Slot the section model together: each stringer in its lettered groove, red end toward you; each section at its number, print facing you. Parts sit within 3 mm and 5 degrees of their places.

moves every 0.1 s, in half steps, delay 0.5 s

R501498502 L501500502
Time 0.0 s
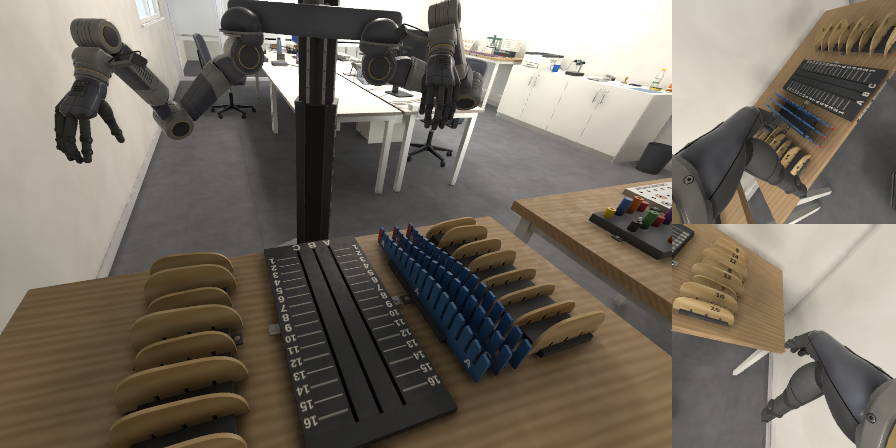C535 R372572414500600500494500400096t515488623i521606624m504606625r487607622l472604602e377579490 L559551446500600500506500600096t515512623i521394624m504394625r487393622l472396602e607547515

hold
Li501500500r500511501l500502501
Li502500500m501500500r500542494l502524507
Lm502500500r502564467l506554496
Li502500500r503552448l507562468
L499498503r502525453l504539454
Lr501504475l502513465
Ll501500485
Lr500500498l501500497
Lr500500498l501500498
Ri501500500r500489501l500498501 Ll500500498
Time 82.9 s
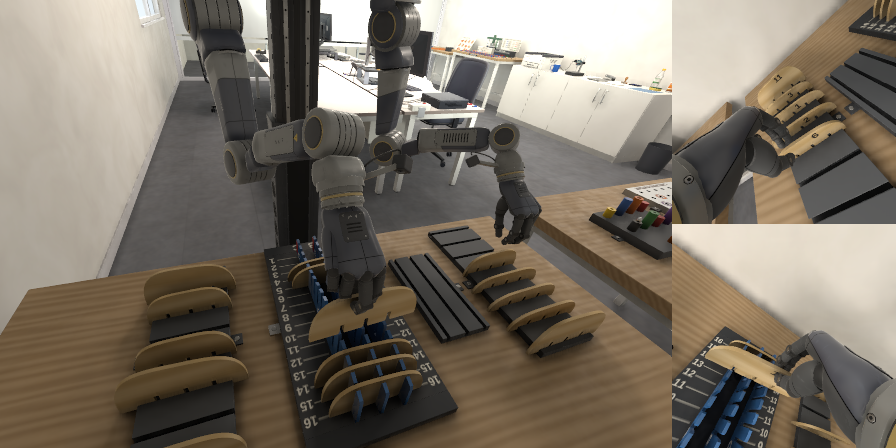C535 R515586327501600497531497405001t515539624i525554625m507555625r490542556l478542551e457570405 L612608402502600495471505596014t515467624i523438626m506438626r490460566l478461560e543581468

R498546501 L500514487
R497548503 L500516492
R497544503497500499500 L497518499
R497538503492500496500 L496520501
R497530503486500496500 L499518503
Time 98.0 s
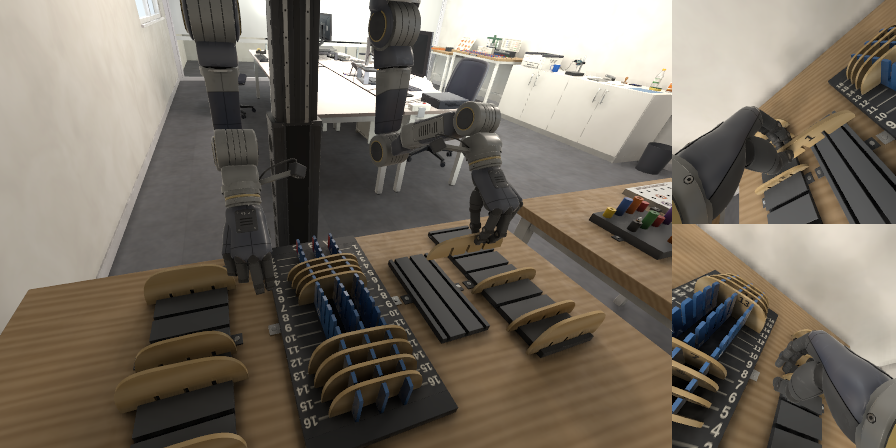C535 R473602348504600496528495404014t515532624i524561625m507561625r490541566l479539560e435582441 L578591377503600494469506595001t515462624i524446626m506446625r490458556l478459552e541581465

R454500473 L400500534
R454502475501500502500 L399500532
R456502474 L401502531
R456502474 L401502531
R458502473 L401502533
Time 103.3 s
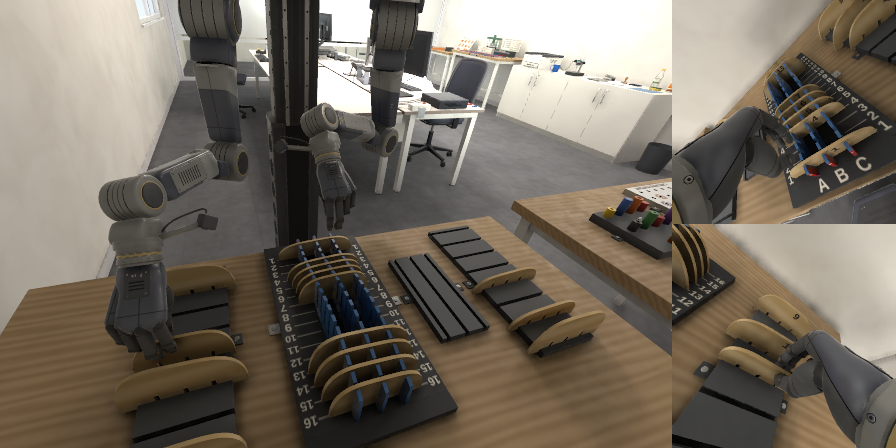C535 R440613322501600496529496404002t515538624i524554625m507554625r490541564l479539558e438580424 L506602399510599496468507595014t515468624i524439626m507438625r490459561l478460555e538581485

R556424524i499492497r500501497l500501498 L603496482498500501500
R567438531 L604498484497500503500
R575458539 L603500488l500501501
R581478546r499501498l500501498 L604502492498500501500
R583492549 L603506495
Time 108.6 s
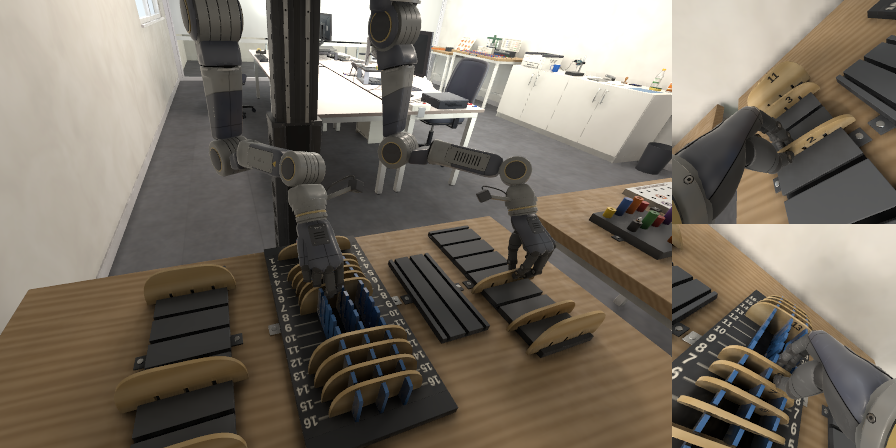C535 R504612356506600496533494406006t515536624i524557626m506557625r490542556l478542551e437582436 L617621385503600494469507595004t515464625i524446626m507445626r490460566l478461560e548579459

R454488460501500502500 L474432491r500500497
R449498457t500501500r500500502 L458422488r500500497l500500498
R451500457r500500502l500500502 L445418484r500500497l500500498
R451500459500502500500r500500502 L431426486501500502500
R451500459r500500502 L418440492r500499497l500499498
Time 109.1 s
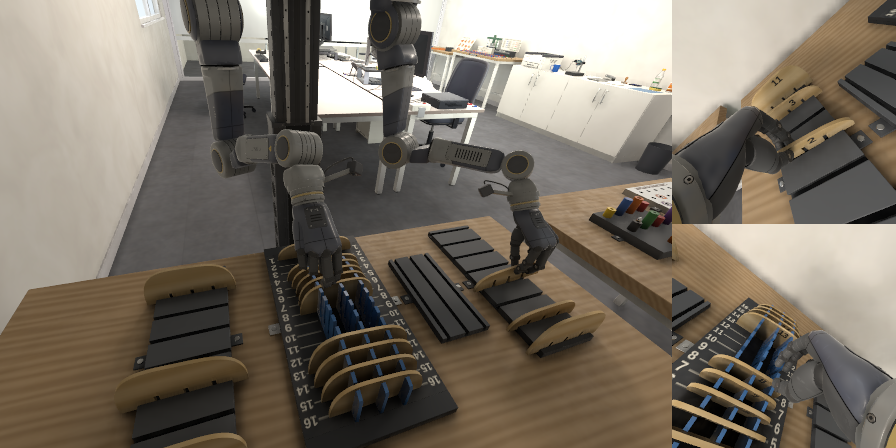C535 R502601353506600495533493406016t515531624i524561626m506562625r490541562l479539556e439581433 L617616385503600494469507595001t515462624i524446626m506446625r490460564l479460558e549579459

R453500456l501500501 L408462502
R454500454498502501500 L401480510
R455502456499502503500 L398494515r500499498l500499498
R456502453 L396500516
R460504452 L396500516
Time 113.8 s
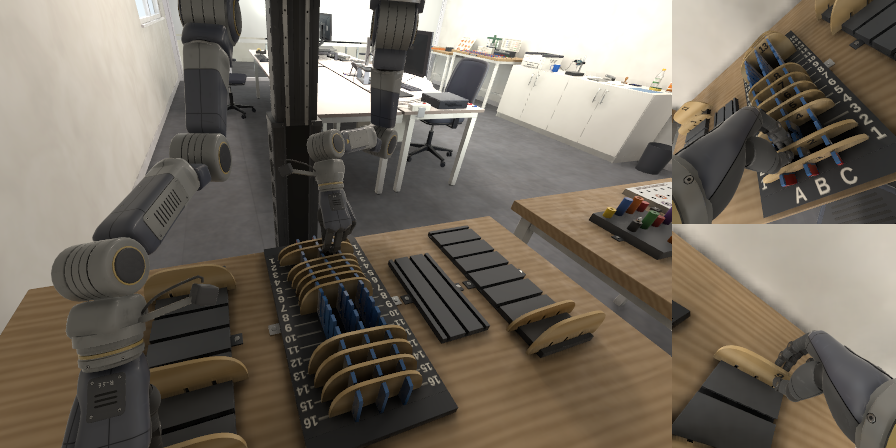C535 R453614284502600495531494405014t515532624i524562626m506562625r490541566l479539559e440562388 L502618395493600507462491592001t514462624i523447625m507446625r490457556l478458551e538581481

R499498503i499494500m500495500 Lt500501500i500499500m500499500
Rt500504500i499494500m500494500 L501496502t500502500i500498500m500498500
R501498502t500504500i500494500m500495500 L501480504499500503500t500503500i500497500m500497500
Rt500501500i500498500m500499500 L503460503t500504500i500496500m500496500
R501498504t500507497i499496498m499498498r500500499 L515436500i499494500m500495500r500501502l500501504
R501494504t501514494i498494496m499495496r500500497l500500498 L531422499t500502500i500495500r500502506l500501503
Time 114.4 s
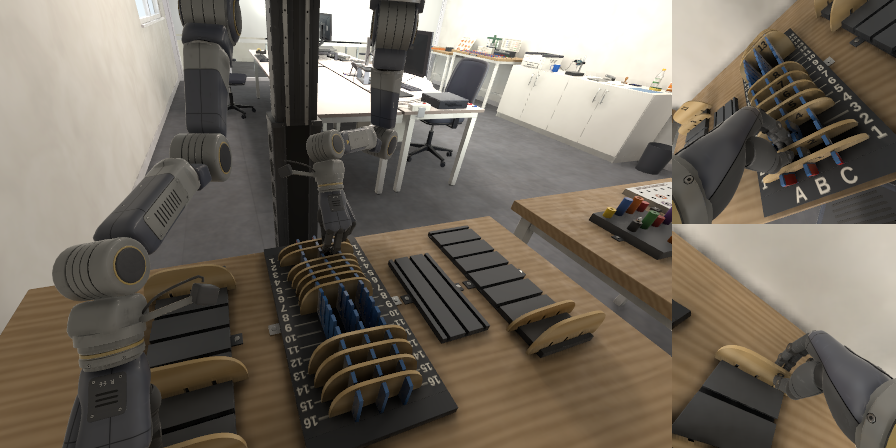C535 R453614284502600495531494405007t515536624i524557626m506558626r490541566l479539559e440562388 L502618395494600508462490592002t515463625i524447625m507445625r490457556l478458551e538581480

R501476502t502519493i498492496m499492496l501500497 L560444498497502499500t501500500i500497500r500501504l501502506
R503456503t502517494r500500497 L587476498495502497500r500501503l500501503
R510440505i498491497r500500497l501501497 L600494498m499500500r500500502l500500503
R518432509 L602498497497502497500l500500502
R531424513r500500497l500500498 L601500495494502495500r500500502
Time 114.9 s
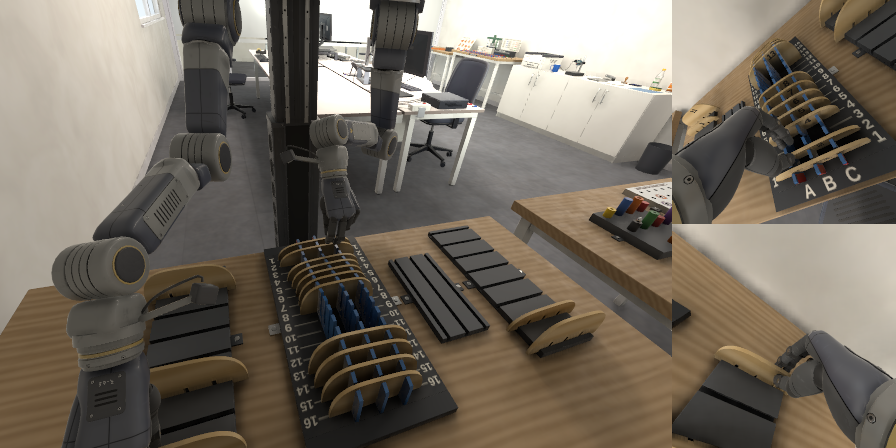C535 R453614284502600495531494405003t515537624i524554626m506555625r490541566l479539559e440562388 L504608395493599507462491592013t514468625i523441625m507440625r490458557l478459553e538581479

R543418518r500501497l500500498 L601502495r500500502
R549416522 L601502495497500497500r500500502l501500501
R551420530501502502500r500501497l500501498 L603500493495502497500r500500502
R555438550 L601500489495502497500l501500501
R559460567 L600500485497500497500
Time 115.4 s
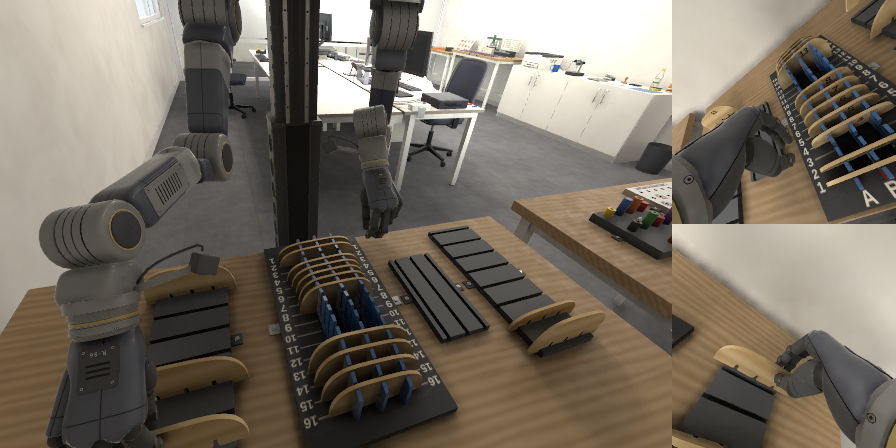C535 R456600285502600495531494405001t515538624i524554626m506555625r490541561l479540555e441562389 L529602393495600505464494593014t515468625i524439625m506439625r490459562l478460558e535581486

R556480579r500501498l500501499 L597500482497500497500r500501501
R554494584 L596500478497500497500
R554502586 L596500472497502497500
R554502586 L595500468497502497500
R552502586 L592500465497500497500
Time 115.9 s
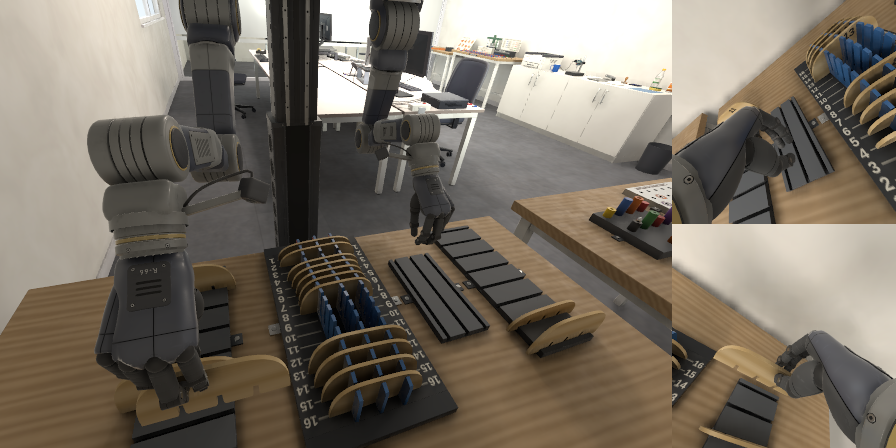C535 R470581295501600494530494405001t515538624i524554626m506555625r490541557l479541552e446563390 L557603390497600501464498593014t515468625i524439625m506439625r490459565l479461559e532581485

R552502586 L592498465
R552502586 L594498464496500499500
R554502586 L591500463495500497500e554480445
R554504584 L591500463497500497500
R551510582 L591498463497500497500
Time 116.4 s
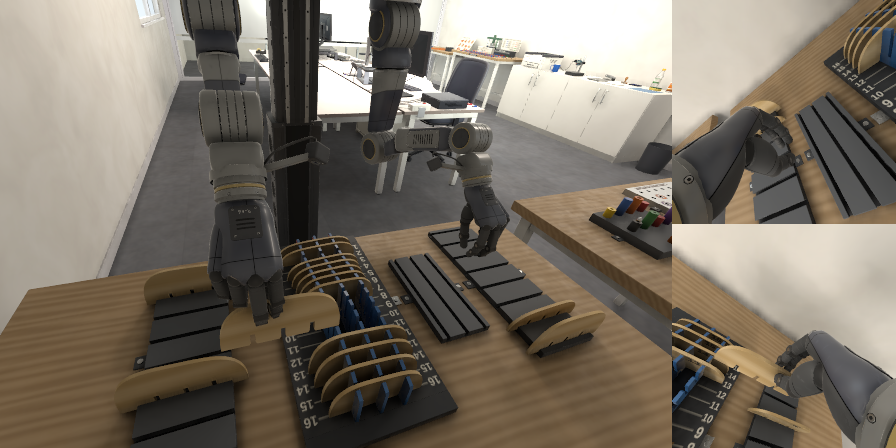C535 R486579317501600494530494405001t515538624i524554626m506555625r490542556l478541551e449571403 L584603382499600499465501594014t515468625i524439625m506439625r490460566l479461559e537581469

R542524573 L583498465
R533538557 L573498471497500497500
R518536532 L552498479
R504528513 L530498488
R499514504 L511498494
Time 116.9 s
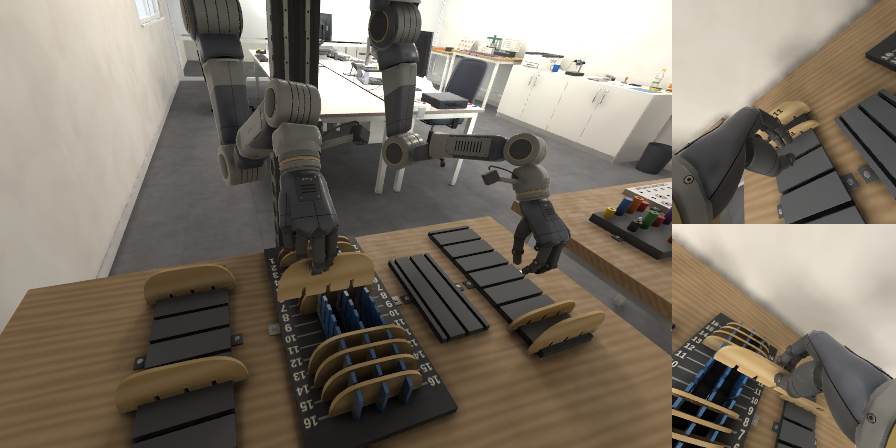C535 R501580340501600494530494405001t515538624i524554626m506555625r490542556l478541551e450576414 L610604371500600496466503594014t515468625i524439625m506439625r490460566l479461559e551577453

hold
hold
hold
R496500501
hold
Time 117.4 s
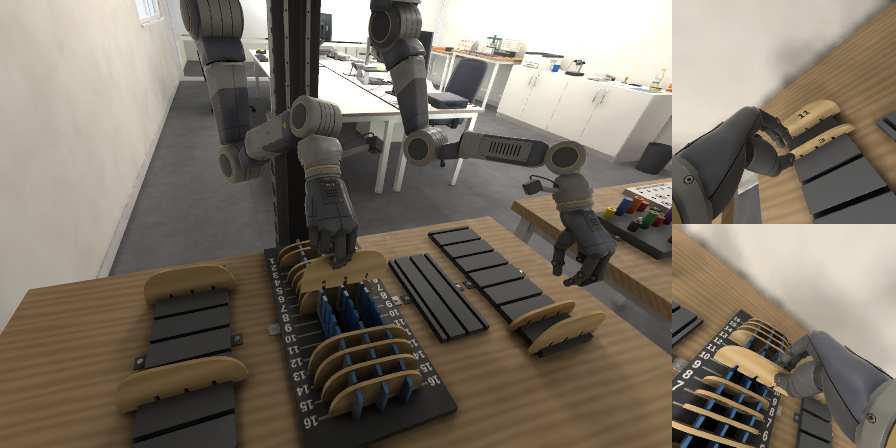C535 R507589351501600495530495405001t515538624i524554626m506555625r490542556l478541551e447579422 L626604365501600495466505594014t515468625i524439625m506439625r490460566l479461559e562569443

Ri497490496r499501500 L496498499
R498498501
L496498501
hold
hold
R496504501499498496500 L497502499
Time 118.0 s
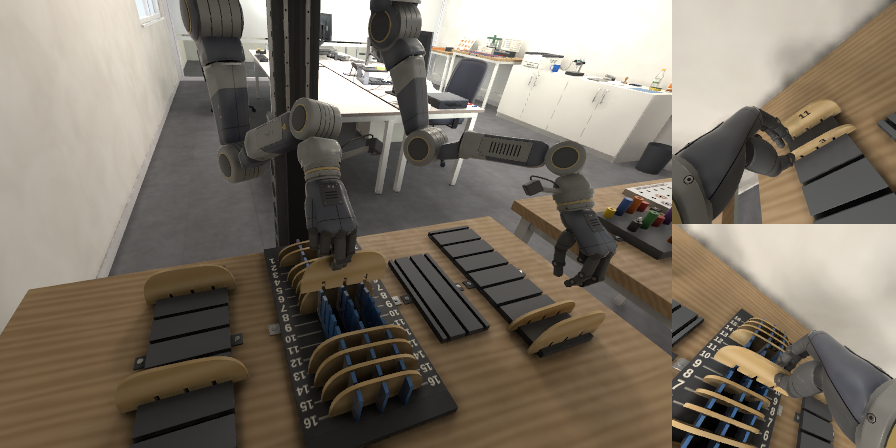C535 R507589351501600495530495405001t515538624i524554626m506555625r490542556l478541551e447579423 L626604364502600495466505594014t515468625i524439625m506439625r490460566l479461559e562569443

R496514501500496492500 L498510494
R496528501 L500520487
R498536501499498496500 L499528484
R498542501 L500530485
R497542503 L501530489
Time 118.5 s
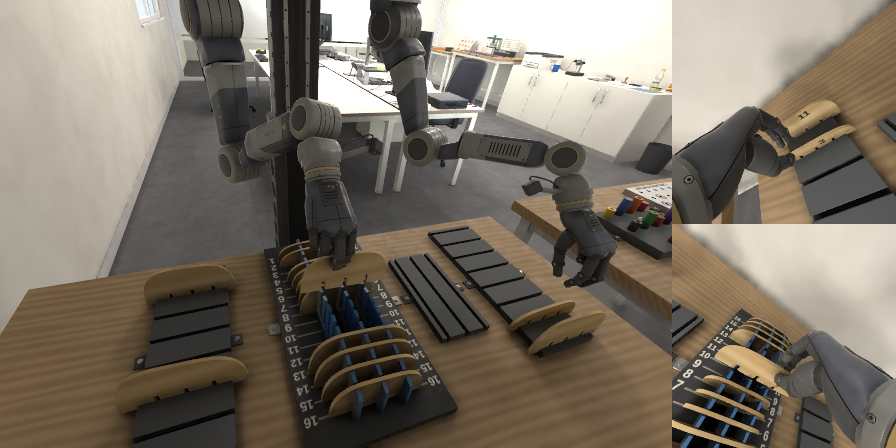C535 R507589351502600495530494405001t515538624i523554626m506554625r489543556l478541551e447579423 L625604364502600495466505594014t515468625i524439625m506439625r490460566l479461559e562569443

R497542503 L501528496
R498540501 L498528501
R498538501 L497528503
R499534503 L497526503
R499530503 L498518501
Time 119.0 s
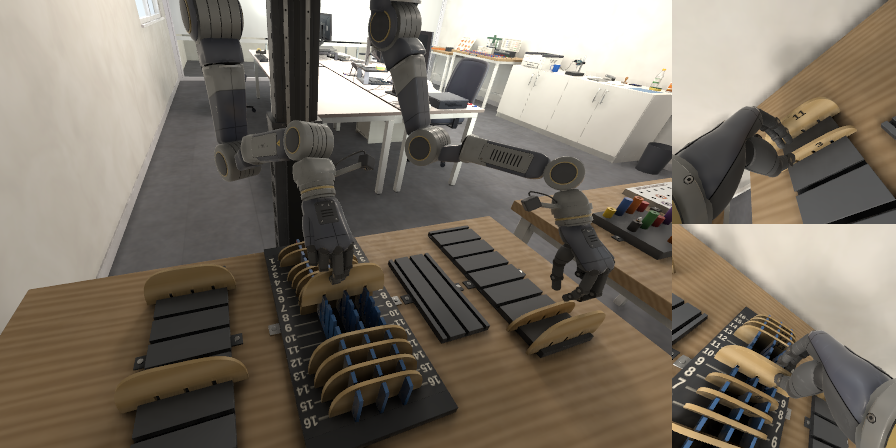C535 R507598350506600494532493406001t515538624i523554626m506554625r489543556l478541551e443580427 L626611360502600495466505594014t515468625i524439625m506439625r490460566l479461559e563568442

R497524503 L498510501
hold
R498502501
L499498503
hold
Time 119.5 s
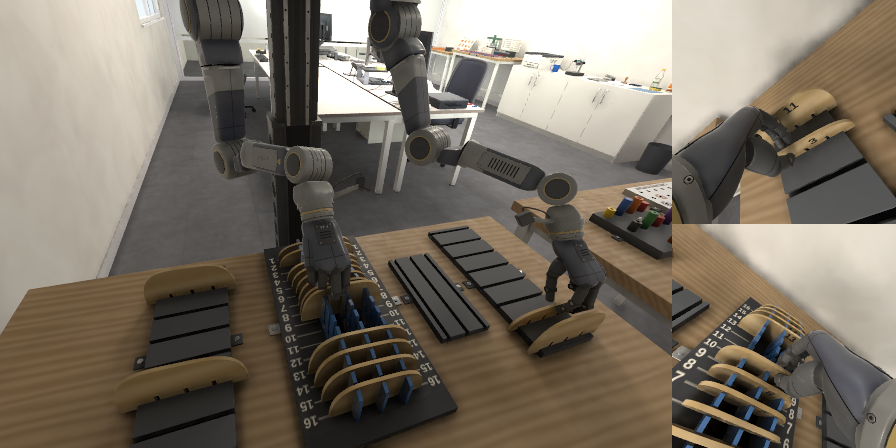C535 R507609351506600494532493406001t515538624i523554626m506554625r489543556l478541551e441581431 L626619360502600495466505594014t515468625i524439625m506439625r490460566l479461559e563568442

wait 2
R498500501502500499500t501508497i499495498m500497498 Lt500494500i500505500m500505500
R498500501501500497500t501500500i500499500m500499500
Rt500498500i500502500m500502500 Lt500494500i500505500m500505500
R499498503t500498500i500503500m500503500 Lt500494500i500505500m500505500
R499494503t500496500i500504500m500504500 Lt500499500i500505500m500505500
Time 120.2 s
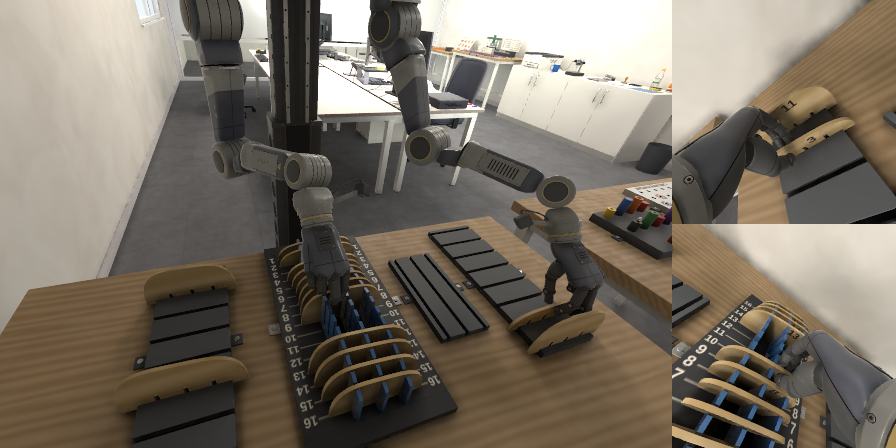C535 R507611351506600494532493406001t515538624i523554626m506554625r489543556l478541551e440581432 L626620360502600495466505594014t515468625i524439625m506439625r490460566l479461559e563568442

R499486503499500503500t500494500i500506500m500505500r500499502l500499502 Lt500495498i500502499m500502499
R499472503t500493500r500500504l500499504 Lt501488495i499504498m500504497r500499498l500500498
R494460502t500494501r500499504l500499503 L499494503t502480492i498505497m500505496r500500497
R482456502t500499501r501497504l501499505 L498474501i498507497m499507496l501500497
R469458501t500502500r501498504 L496450499i498509497m499508496r500500497
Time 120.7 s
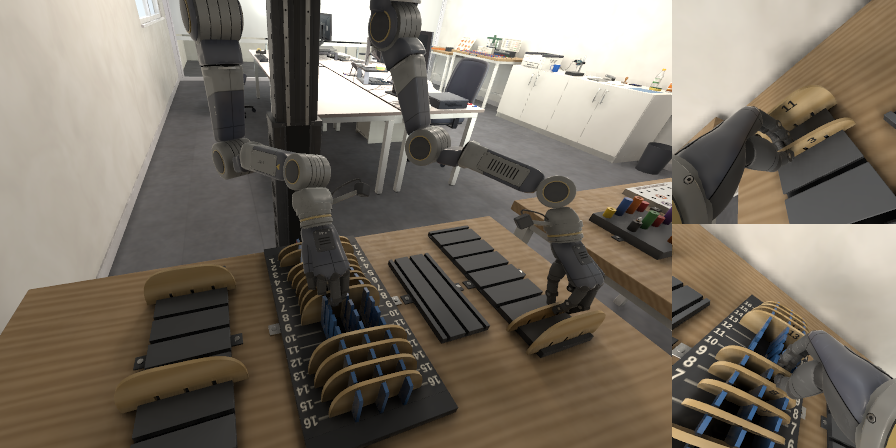C535 R507611350507600495532493406005t515537624i523556626m506557625r489543556l478541551e440581432 L626620360502600495466505594003t515462625i524444626m506444626r490460566l479461559e563568442

R454472502r500498504l501499504 L484434497r500500497l501499498
R442488502r500500502 L473428494l500500498
R438496503501502502500r500500502 L461418489500502500500i498509496r500500497l500500498
R440500502r500500502 L449412485
R442500502r500500502 L436416489r500499497l500499498
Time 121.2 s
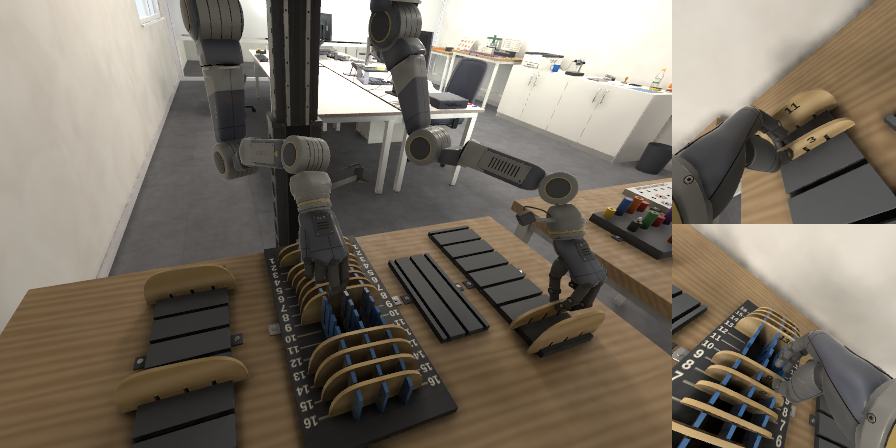C535 R505602351506600494532493406017t515530625i523562626m506561625r490540561l478540556e441581430 L626617360502600495466505594001t515460624i524444625m506444625r490460563l479460557e563568442

R440500502 L424428497
R439502505 L413452511
R439502505 L402474522r500499498l500499498
R441500506501500502500 L396490531
R442500508 L398498534
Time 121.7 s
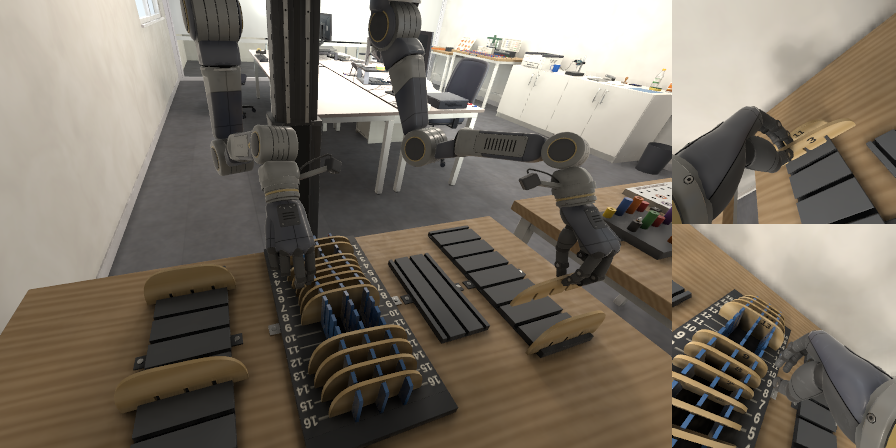C535 R490600351505600494531493405014t515532624i523562626m506561625r490540565l479539559e437581436 L616595357502600494467506594001t515460624i524445625m506444625r490460559l479460554e561568440

R442502510 L398502534r499499499
R442502510 L398502534
R443504512 L398502534
R441504512499500503500 L397502532
R442504514 L397500532
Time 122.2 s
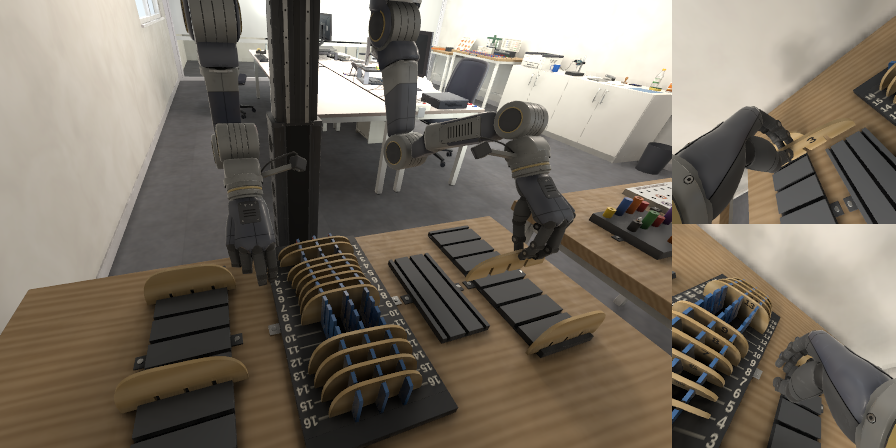C535 R473600352504600495532494405014t515532624i523562626m506561625r490540566l479539559e434581444 L591586362502600494466506594001t515460624i524445625m506444625r490459556l478458551e551574446

R444504516 L400500534
R445504517 L400502534
R445504517 L398500534
R445504517 L398500534
R445504519 L400502534
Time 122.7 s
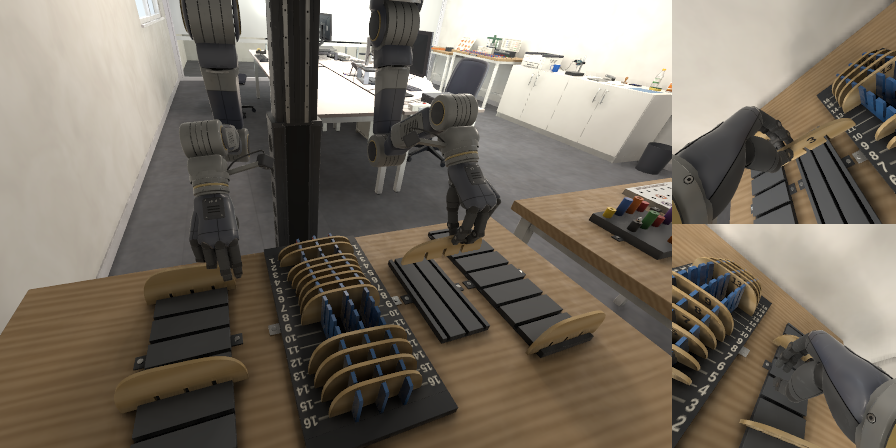C535 R457601355503600494532494405014t515532624i523562626m506561625r490540566l479539559e433580452 L563586371502600494467506594001t515460624i524445625m506444625r490458556l478458551e540580460

R443504520 L400500534
R445504519 L400502534
R449504518 L401514533
R455504516501502502500 L409530531
R464504513 L432552524
